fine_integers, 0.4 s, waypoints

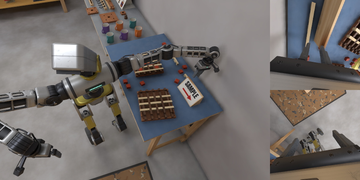R 315 -345 191, 0 0 -100, -50 -86 0, 110. L 273 687 126, -3 -22 -98, -14 -96 22, 32. Base. Camera 649 -87 983, -47 31 -83, 51 86 3
31476,-34504,19132,-30313,8175,68,11000,27309,68664,12587,29114,-2118,-199,3196,0,0,0

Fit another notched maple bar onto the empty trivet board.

31451,-34479,19170,-30316,8178,63,11000,26286,69898,2265,29265,-1945,-212,3196,-3,-15,-2
